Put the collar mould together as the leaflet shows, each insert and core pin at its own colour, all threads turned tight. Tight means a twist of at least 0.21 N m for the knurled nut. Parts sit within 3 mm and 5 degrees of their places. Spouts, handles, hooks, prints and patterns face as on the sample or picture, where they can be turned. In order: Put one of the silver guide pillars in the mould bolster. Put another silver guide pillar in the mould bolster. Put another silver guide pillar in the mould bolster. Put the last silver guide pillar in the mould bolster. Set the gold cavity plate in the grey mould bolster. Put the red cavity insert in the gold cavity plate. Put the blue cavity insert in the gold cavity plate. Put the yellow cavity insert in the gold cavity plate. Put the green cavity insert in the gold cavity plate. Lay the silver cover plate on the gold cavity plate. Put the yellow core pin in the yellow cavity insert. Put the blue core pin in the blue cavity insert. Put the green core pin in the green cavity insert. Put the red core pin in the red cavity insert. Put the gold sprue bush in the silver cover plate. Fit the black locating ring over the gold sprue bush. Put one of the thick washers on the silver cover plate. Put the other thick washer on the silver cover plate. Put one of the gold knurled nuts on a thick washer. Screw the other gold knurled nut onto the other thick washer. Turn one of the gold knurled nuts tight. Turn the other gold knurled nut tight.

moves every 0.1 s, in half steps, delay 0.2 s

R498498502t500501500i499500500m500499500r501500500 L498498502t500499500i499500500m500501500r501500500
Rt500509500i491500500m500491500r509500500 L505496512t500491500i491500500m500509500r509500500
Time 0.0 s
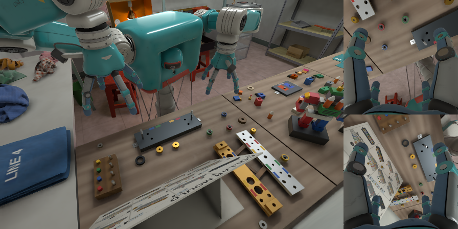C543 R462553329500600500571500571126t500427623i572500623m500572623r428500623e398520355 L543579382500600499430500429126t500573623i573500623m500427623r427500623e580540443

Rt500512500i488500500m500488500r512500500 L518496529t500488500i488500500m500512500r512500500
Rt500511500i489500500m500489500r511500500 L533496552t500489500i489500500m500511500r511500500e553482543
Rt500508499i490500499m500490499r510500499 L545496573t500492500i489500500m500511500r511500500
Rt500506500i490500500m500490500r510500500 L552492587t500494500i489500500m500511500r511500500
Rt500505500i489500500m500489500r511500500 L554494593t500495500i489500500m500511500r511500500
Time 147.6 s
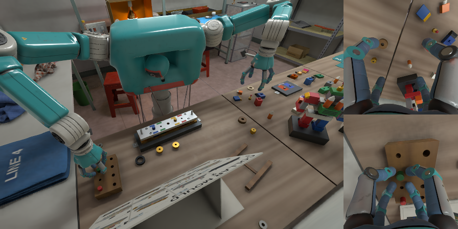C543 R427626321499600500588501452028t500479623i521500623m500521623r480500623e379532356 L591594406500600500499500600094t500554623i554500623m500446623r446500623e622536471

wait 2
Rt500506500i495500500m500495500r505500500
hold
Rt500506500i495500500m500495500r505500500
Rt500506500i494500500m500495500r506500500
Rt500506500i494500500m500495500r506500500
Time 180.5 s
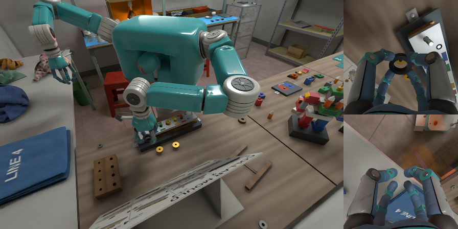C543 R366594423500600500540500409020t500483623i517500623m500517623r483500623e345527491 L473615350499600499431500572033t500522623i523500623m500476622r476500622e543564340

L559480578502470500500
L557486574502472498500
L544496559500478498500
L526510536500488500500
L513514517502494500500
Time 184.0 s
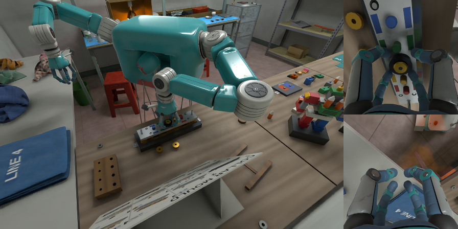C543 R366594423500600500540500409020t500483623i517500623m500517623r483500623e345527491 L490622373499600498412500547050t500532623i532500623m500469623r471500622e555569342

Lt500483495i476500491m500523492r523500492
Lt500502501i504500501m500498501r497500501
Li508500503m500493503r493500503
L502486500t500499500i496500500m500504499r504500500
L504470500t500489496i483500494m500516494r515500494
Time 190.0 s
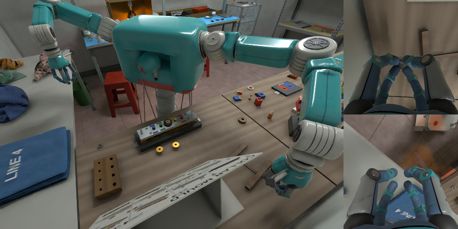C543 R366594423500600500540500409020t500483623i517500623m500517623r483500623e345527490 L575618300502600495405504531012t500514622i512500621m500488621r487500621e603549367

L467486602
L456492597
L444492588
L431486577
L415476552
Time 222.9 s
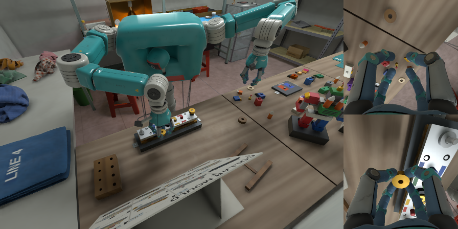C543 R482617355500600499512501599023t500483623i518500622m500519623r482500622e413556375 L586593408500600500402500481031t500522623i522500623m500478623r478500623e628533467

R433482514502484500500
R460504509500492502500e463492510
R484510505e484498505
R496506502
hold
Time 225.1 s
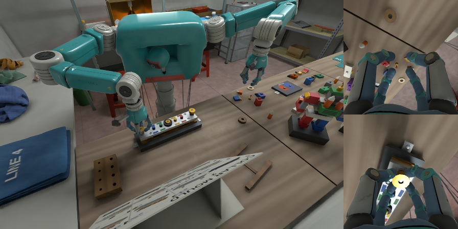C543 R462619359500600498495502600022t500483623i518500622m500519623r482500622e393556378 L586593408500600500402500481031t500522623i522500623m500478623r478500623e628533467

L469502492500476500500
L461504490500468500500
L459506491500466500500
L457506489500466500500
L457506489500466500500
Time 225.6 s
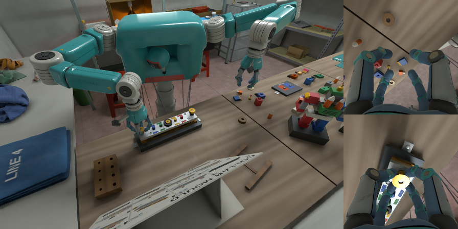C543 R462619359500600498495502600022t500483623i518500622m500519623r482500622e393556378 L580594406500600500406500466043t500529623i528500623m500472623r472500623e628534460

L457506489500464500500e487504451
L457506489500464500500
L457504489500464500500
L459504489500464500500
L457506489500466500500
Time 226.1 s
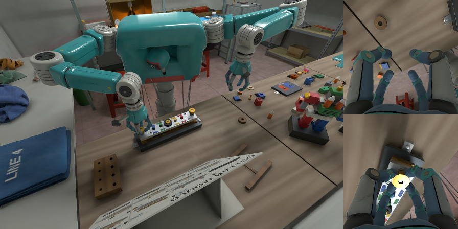C543 R462619359500600498495502600022t500483623i518500622m500519623r482500622e392556378 L568597402500600500423500437044t500529623i529500623m500471623r471500623e625536447

L457506489500466498500
L457506489500464498500
L457506489498464500500
L457506491498466500500
L457504491500466500500
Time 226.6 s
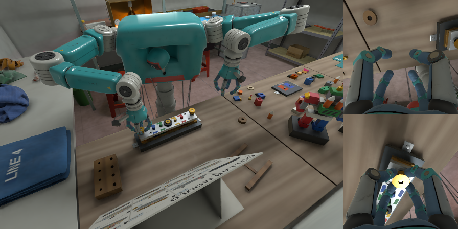C543 R462619359500600498495502600022t500483623i518500622m500519623r482500622e392556378 L556599399501600500448501415044t500529623i529500623m500471623r471500623e619539432

L457504489500464500500
L457506489500464500500
L457506489500466500500
L459506489500466500500
L459506489498464500500e466496466
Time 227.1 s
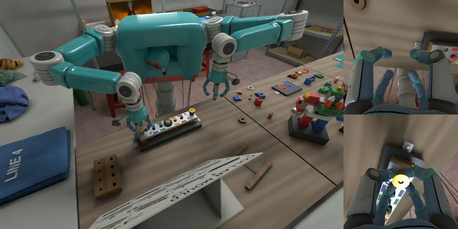C543 R462619359500600498495502600022t500483623i518500622m500519623r482500622e392556378 L543601395500600500482500402044t500529623i529500623m500471623r471500623e612541420

L457506491498464500500e464498466
L457506489500466500500
L459508489500466500500
L459508489500466500500
L457510491500466500500
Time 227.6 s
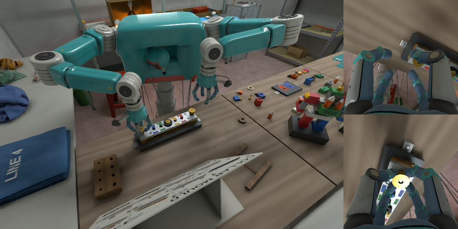C543 R462619359500600498495502600022t500483623i518500622m500519623r482500622e392556378 L531604391500600500515500401044t500529623i529500623m500471623r471500623e602542410

L459512491498464500500
L461514490498466500500
L472520494500478500500
L484522497500490500500
L494514498500496500500
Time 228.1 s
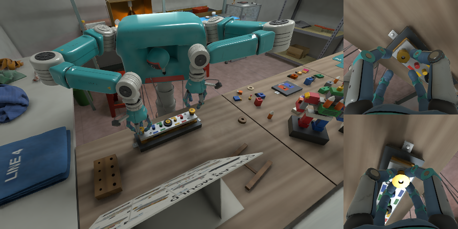C543 R462619359500600498495502600022t500483623i518500622m500519623r482500622e392556378 L520608388500600500546500411044t500529623i529500623m500471623r471500623e591544402

hold
hold
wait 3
L500496504
hold
hold
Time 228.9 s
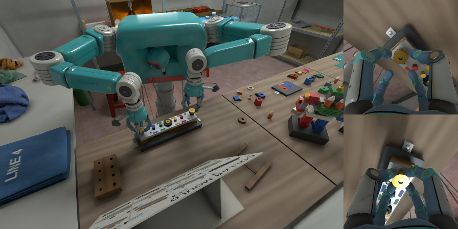C543 R462619359500600498495502600022t500483623i518500622m500519623r482500622e392556378 L519611387500600500548500412044t500529623i529500623m500471623r471500623e589546401

Rm499470481
hold
L500498502t500498500i498500500m500502500r502500500
L498508502498500500500t500496499i495500499m500505499r506500498
L498520502496500500500t500498500i498500500m500502500r502500500
L498524502t500496498i494500498m500505498r506500498
L498522502498500500500t500500501i501500501m500499501r499500501
L498518502
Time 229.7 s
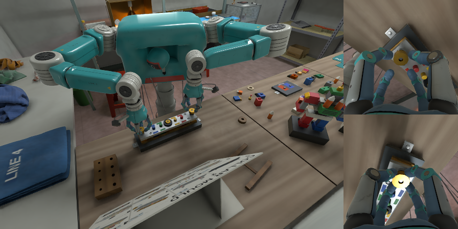C543 R462619359500600498495502600022t500483623i518500622m500519623r482500622e392556378 L519613387500600499548499412039t500526623i526500623m500474622r474500622e589548400

L500512502t500502501
L500506500i501500500
hold
hold
hold
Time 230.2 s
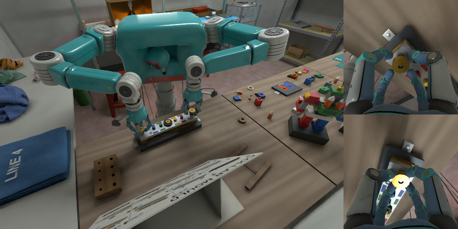C543 R462619359500600498495502600022t500483623i518500622m500519623r482500622e392556378 L519618387500600498548498412040t500527624i526500623m500473623r474500623e588551400

Rt500519489i475500485m499473484r526500484 Lt500494500i495500500m500506500r505500500
Rt500518490i477500487m499475486r524500486
Rt500517491i479500488m499477487r522500487 Lt500494500m500506500r506500500
Rt500516492i480500489m499478488r521500488 Lt500495500i495500500m500505500r505500500
Rm499478489r520500489 Lt500498499i497500499m500504499r503500499
Rt500515492i481500490m499479489 Lt500493497i490500496m500511495r511500495
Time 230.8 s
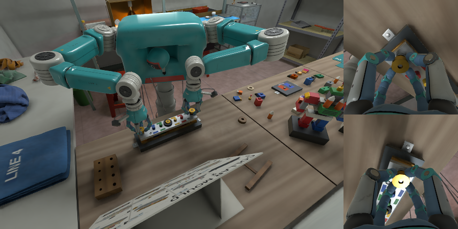C543 R462619359500600498495502600023t500483623i518500622m500519623r482500622e392556378 L518618387500600498548498412029t500521623i522500623m500479624r479500623e588551400

Rm499479489 Lt500488494i484500492m500517492r516500492
Rt500514493i482500491m499480490r519500490 L500496502t500489495m500515492
R500496502500524500500m499480490 L500496502500524500500r513500494
R500498502500564498500e500496500 L500496502500568500500m500514493e500492500
R500498500500592498500i483500491m499481490r518500491 L500496502500598498500
R500498500502602498500t500513493m499481491r517500491 L500496502498608498500
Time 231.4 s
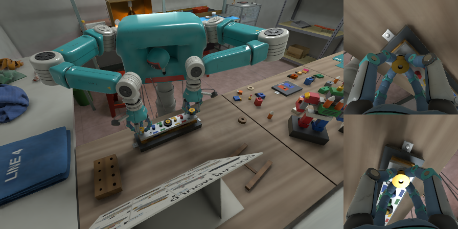C543 R462619359500600498498502600023t500483623i518500622m500519623r482500622e393556378 L518618387500600498546498411023t500518623i519500622m500482622r483500622e588551400

R500498500502604498500m499481491 L500496502500608500500
R498496500502604498500 L500496500500608500500
R498498500500604500500i482500491m499480490r518500491 L500496500500610498500e500490500
R498498500500604500500t500514493i481500490m499479489r519500490 L500496500500610498500
R498498500502604498500 L500496500500608498500t500489494i484500492m500516492r515500492
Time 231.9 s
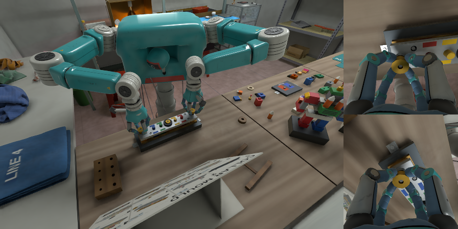C543 R462619359501600498576500565023t500483623i519500622m500519623r482500622e392557379 L518619387500600498457498410023t500518623i519500622m500482622r483500622e588550400

R498498500502604498500e498500500 L500496500500608498500t500487494i482500491m500519491r517500491
R498498500500604498500 L500496500500608500500t500486492i480500489m500521488r519500489
R498498502500604500500 L500496500500608500500t500486493
R498498500502604500500 L498496500498610498500
R498498500502602498500 L498496500498610498500m500520489e496492498
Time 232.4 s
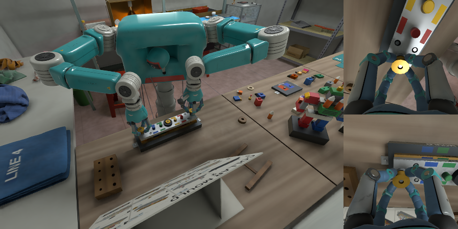C543 R461619359501600498593498464023t500483623i519500622m500519623r482500622e392557379 L519619387500600498400500502022t500518622i519500622m500482622r483500622e588549400

R498498502500602498500e498500500 L498496500500608498500
R498498502500604498500 L498494500500608498500
R498498502502604498500 L498496500500610500500
R498496502502604498500 L496496500500610500500
R498498502502604500500e500500500 L496494500500608498500
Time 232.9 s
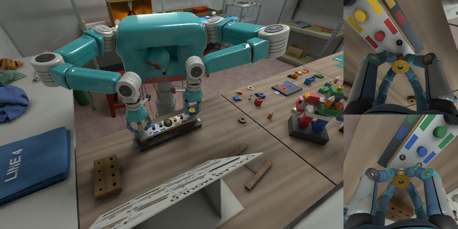C543 R462619359501600498522498402023t500483623i519500622m500519623r482500622e392558379 L519619387500600498450502587022t500518622i519500622m500482622r483500622e588548400

R498498502502604500500 L496496500500608498500
R498496502502602498500 L496496502500610498500
R498498502500602498500 L496494502500610500500
R498498502500604498500 L498496502500608500500e500494500
R498496502502604498500 L498496502500608498500
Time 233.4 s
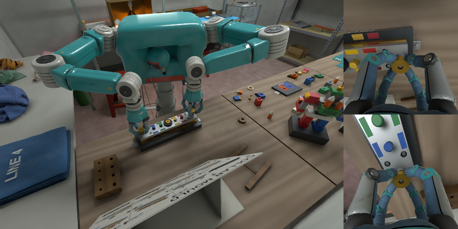C543 R462619359501600498431499428023t500483623i519500622m500519623r482500622e392559379 L519619387500600498549502587022t500518622i519500622m500482622r483500622e588548400

R498498502502580500500e500500500 L498496502500584498500t500488494i483501492m500517491r516501492
R500498502500538500500 L498496502500542500500t500491495i487501494m500514493r513501494
R498496502500510500500 Lt500490495i485501493m500515492r514501493
Li486501494m500514494r513501494
Ri481501490m500480490r518501491 Lt500489495i485501493m500515493r514501493
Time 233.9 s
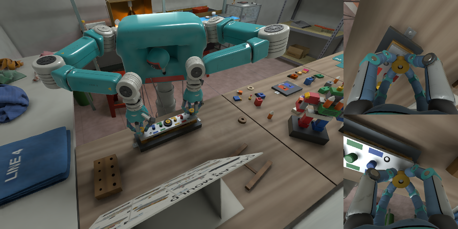C543 R462619359500600498400500495023t500483623i519500622m500519623r482500622e392560379 L519619387500600498597501526022t500518622i519500622m500482622r483500622e588548400

R498498502500498500500t500507497i490500496m500489496r509500496 L498496504500498500500t500494498i492500497m500508497r507500497
R498498502500496500500t500499500i499500500m500499500r501500500 L498496504500496500500t500501500i499500500m500501500r501500500
R498498502500494500500t500499500i501500500m500501500r499500500 L498496502500494500500t500502500i501500500m500499500r499500500
Rt500498500i503500500m500503500r498500500 Lt500503500i503500500m500497500r498500500
R500498502498476500500t500497499i503500499m500504499r497500499 L500496502500476500500t500503499i504500499m500496499r497500499
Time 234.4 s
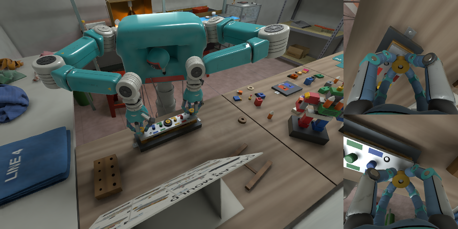C543 R462619359501600499400500494025t500481623i519500623m500519623r481500623e392560379 L519619387500600498596501527024t500519623i519500622m500482623r482500622e588548400

R500498502498436500500t500494500i505500500m500505500r495500500 L500496502500436500500t500503500i504500500r497500500
R500496502498408502500t500495500i505500500m500504500r494500500 L500498502498408500500t500502500i502500500m500497500r497500500
R500496502498398502500i503500501r496500501 L500498502498400502500t500502501i502500501m500497501r496500501
R500498502498398500500t500499500e500492500 L500498502500398502500m500497501e500498498
R500498502500398500500 L500498502500396502500t500502500i502500500
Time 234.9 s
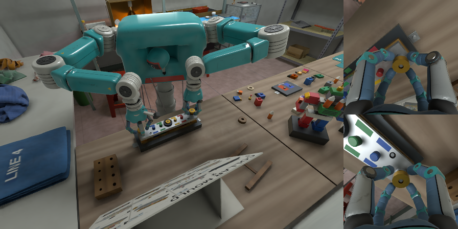C543 R462619359500600498412499453036t500475623i524500623m500524623r476500623e392560379 L519618387500600498576501565032t500523623i524500622m500478622r478500622e588548400

R500496500498398502500 L498496502500398502500i502500500m500498500r498500500
R500496500498398502500 L500498502500398502500t500501500
R500496502498396502500 L500498502500398500500r499500500
R500496502498396500500e500494500 L500496502500398500500e500498498
R498498502498398500500 L500496502500398502500
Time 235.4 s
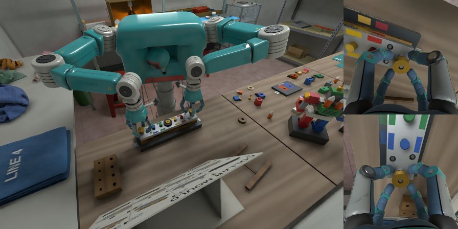C543 R462619359500600498489498401038t500474623i526500623m500526623r474500623e392559379 L519619387500600498489502599038t500526623i526500623m500475623r475500623e588549400

R498498502498398502500 L500498502498398502500
R500498502498398502500 L500498502498398502500
R500496500500398502500 L500498502500398502500e500496500
R500496502500398502500e500494500 L500498500500396502500
R500498502498398502500 L500496500500396500500
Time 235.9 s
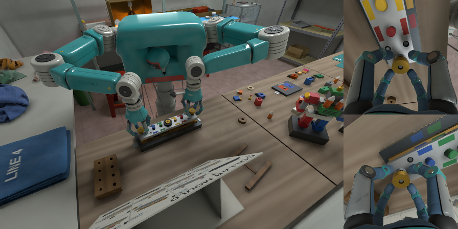C543 R462619359501600498576498435038t500474623i526500623m500526623r474500623e392558379 L518618387500600497412501547038t500526623i526500623m500474623r474500623e588549400

R500498502498398500500 L500496502500398500500
R500498502498398500500 L498498502500398502500
R500496500498396500500e498492500 L498498502500398502500
R500496502498396502500 L500498502500398502500
R500496502498398502500 L500496502500398500500
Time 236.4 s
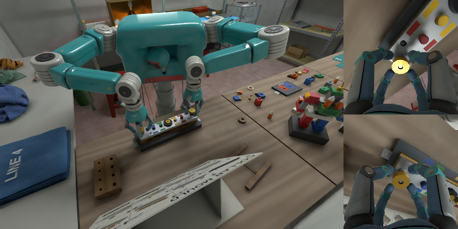C543 R462619359501600498596500527038t500474623i526500623m500526623r474500623e392557379 L518618387500600498412499453038t500526623i526500623m500474623r474500623e588549400

R500498502498398502500 L500496502500398500500
R498498502498398502500 L500498502498398502500
R498498502498398500500 L500498502498398502500
R500496502498398500500e500494500 L500496502500398500500e496498498
R500496502498398502500 L498498502500398500500
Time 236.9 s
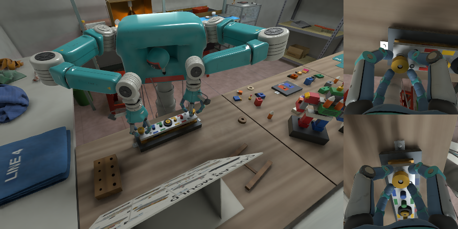C543 R462619359500600498532502595038t500474623i526500623m500526623r474500623e392557378 L519619387500600498489498401038t500526623i526500623m500474623r474500623e589550400

R500496502498398502500 L500498500500398502500
R500498502498398502500 L500498502500398502500
R500498500498398500500 L500496502500396502500e498498500
R500498502500396500500 L500496502500398502500
R498496502500420502500 L500498502500422500500
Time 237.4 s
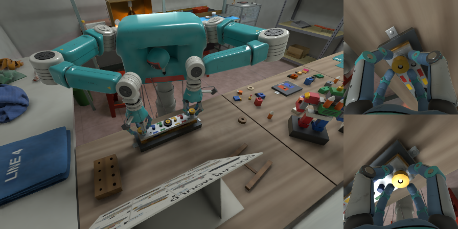C543 R462619359500600498448502585038t500474623i526500623m500526623r474500623e392556378 L519619387500600498569499427038t500526623i526500623m500474623r474500623e589551400

R500496502498462500500 L500498502500462500500
hold
R498498502500500500500
hold
Rt500506500i494500500m500495500r505500500 Lt500495500i496500500m500505500r504500500
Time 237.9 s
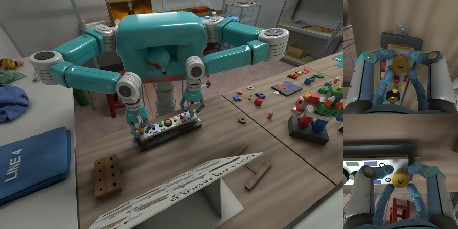C543 R462619359501600498406502535038t500474623i526500623m500526623r474500623e392556379 L519618387500600498599500485038t500526623i526500623m500474623r474500623e589551400

hold
Rt500506500i494500500m500495500r505500500 Lt500495500m500505500r505500500
Rt500504500i496500500m500495500r505500500 Lt500496500i496500500m500505500r505500500
Rt500504498i494500498m500495498r506500498 Lt500498500i496500500r504500500
Rt500510495i486500493m500487494r513500494 Lt500501500i496500500
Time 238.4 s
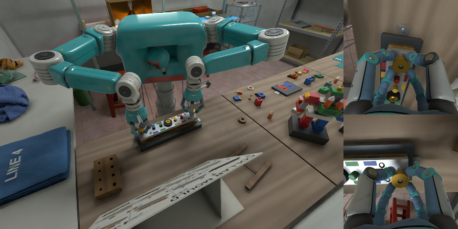C543 R461619359501600498406501535028t500479624i520500624m500521623r478500623e392556379 L519618387500600498599500484029t500521623i523500623m500479623r478500623e589551400

Rt500515492i479500488m500481489r520500489 Lt500494498i494500498m500507497r507500497
Rt500515492m500481489r520500489 Lt500489495i488500494m500514493r513500493
Rm500482490 Lt500487494i486500493m500516492r515500492
hold
R500494502500524500500 L498496502500522500500
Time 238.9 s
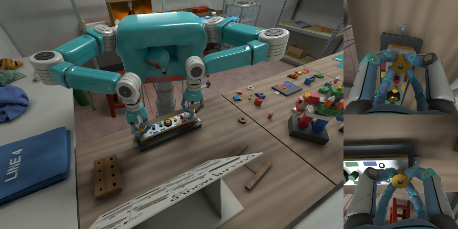C543 R462619359501600498406501535023t500481623i518500622m500517622r482500622e392556379 L519619387500600498599500484024t500519623i519500622m500481623r481500622e589551400

R500494502500566500500e500494500 L498496502500564498500t500490495
R500496502500592498500 L498496502500592498500
R500496502502600498500 L500496502500602500500
R500494502502604498500 L500496502500604500500
R500494502502604500500e500496500 L500496502498604498500
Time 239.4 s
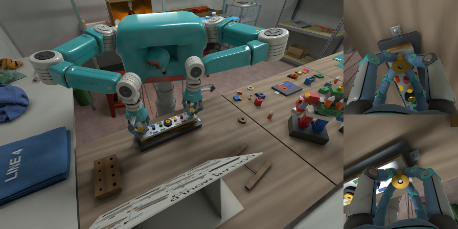C543 R462619359501600498436502577023t500481622i518500622m500517622r482500622e392556378 L519619387500600498579499438024t500519623i519500622m500482623r482500622e588551400

R500496500502604500500 L500496502498602498500
R500496500500604500500 L500496502500602500500
R500494500500602498500 L500496500500602498500e500492500
R498494500502602498500 L500496500500604498500
R498496500502604498500 L498496500500604498500t500489495i486500493m500516492r514500493
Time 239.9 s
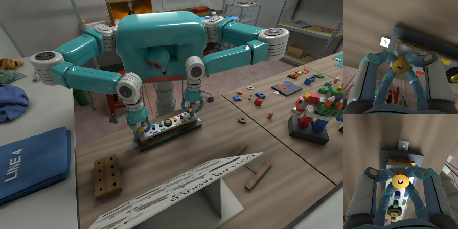C543 R462619359500600498528502596023t500482622i518500622m500518622r482500622e392556378 L519619387500600498492498400024t500519623i519500622m500482623r482500622e589551400

R500496500500604500500e498496500 L500496500500602500500t500488494i484500492m500518491r516500492
R498494500500602500500 L500496500500602500500t500486493i482500490m500520489r519500490
R498494500502602498500 L498496500500604498500i481500490m500521488
R498496500502604498500 L498496500498604498500e496490498
R498494500500604498500e498498500 L498496502498602500500t500486493
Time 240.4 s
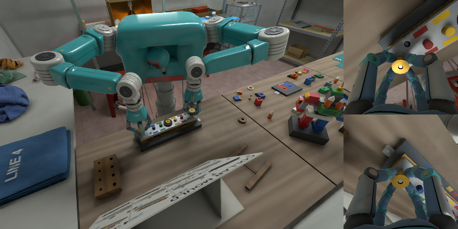C543 R462619359500600498595500531023t500482622i518500622m500518622r482500622e392557378 L519619387500600498413499451023t500518622i519500622m500482622r482500622e588550400

R498494500500604500500 L498496500500602500500
R498496500502604498500 L498496500500604498500t500488494i485500492m500518490r516500492
R498496502502604498500 L498496500500604498500t500490495i487500494m500516492r514500493
R498494502502602498500 L498496500500602498500t500488494i485500492m500518490r516500492
R498494502500602500500e500498500 L498496500500602500500t500487493i483500491m500520489r519500490
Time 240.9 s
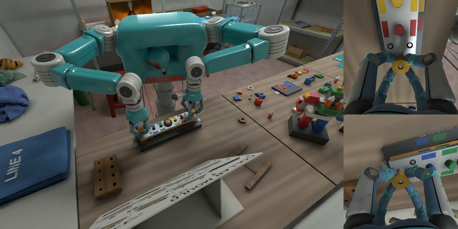C543 R462619359501600498578498437023t500482622i518500622m500518622r482500622e392558378 L519619387500600498411501545023t500518622i519500622m500482622r482500622e588548400

R498496502500604500500 L498496502500604500500t500486492i482500490m500521488r520500489
R498496502500604498500 L498496502500604498500
R498494502502602498500 L498496502498602498500t500486493r520500490
R498494502502602498500e500500500 L498496502500602500500t500491496i488500495m500515493r513500494e498492500
R498494502500604498500 L498496502500604500500t500489495i486500493m500517491r515500493
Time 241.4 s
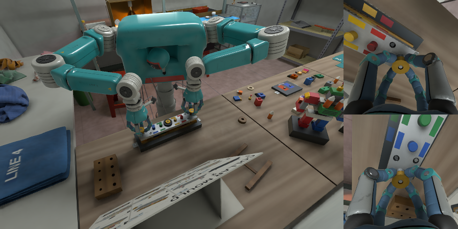C543 R462619359500600498492498400023t500482622i518500622m500518622r482500622e392559379 L519619387500600498487502599023t500518622i518500622m500482622r482500622e588549400

R498494502500604498500 L498496502500604498500t500490496i488500495m500515493r513500494
R498494502502602498500 L498496502500602498500t500488495i486500493m500517492r516500493
R498496502502602498500e500500500 L498496502500602498500t500487494i484500492m500519490r518500491
R500496502500604500500 L498496502500604498500t500485492i481500490m500521488r520500489
R500494502500580500500 L498496502500580500500
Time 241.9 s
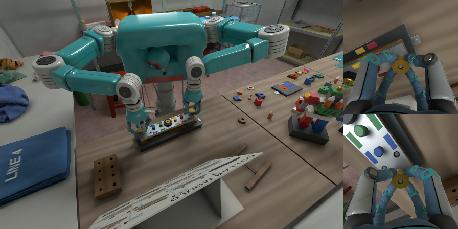C543 R462619359501600498418500443023t500482622i518500622m500518622r482500622e392560379 L519619387500600498568501573023t500519623i519500622m500482622r482500622e588548400

R500494502500538498500 L498496502500538500500
Lr519500490
hold
R500494502500500500500
R500494502500498500500t500507497i490500496m500491496r510500496 Lt500493497i490500496m500511495r510500496
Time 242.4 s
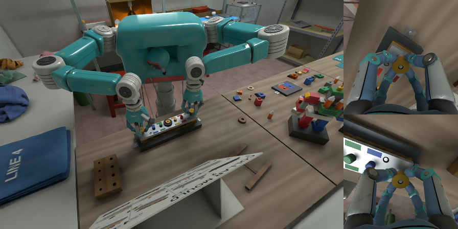C543 R462619359501600498400501495023t500482622i518500622m500518622r482500622e392560379 L519619387500600498597500526023t500518622i519500622m500482622r482500622e588548400

R500494502500496500500t500501500i499500500m500499500r501500500 L498496502500496500500t500501500i499500500m500501500r501500500
R500494502500496500500t500498500i501500500m500501500r499500500 L498496502500494500500t500501500i501500500m500499500r499500500
R500496502t500497500i502500500m500502500r498500500 Lt500502500i503500500m500497500r498500500
R500498502498476500500t500497499i503500499m500503499r497500499 L500498502498476502500t500503499i503500499m500496499r497500499
R498498502498434502500t500497500i504500500m500503500r497500500 L500498502498434502500i504500500m500496500r497500500e500496500
R498498502498406502500i503500500m500503500r497500500 L500498502500406500500t500503500m500497500r497500500
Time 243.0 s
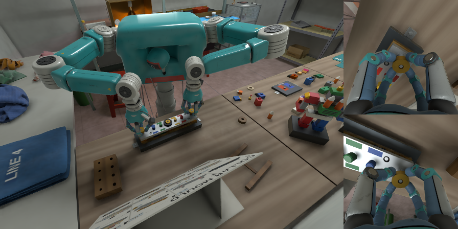C543 R462619359501600498400501493027t500479623i520500623m500520622r480500623e392560379 L518619387500600498596500528027t500521623i521500623m500480623r480500623e588548400

R500498502500400502500t500498500i503500500m500503500r497500500 L500496502500400500500i501500500m500498500
R500498502500398502500t500498500i503500500m500503500r497500500e498492500 L500498502500398502500i501500500m500498500r498500500
R500496502498398500500m500503501 L502498502500398502500r498500500
R498496502498398500500t500498501r498500501 L500496502500398502500i502500501m500498501
R498498502498398502500i501500501 L500496502500398502500r498500501
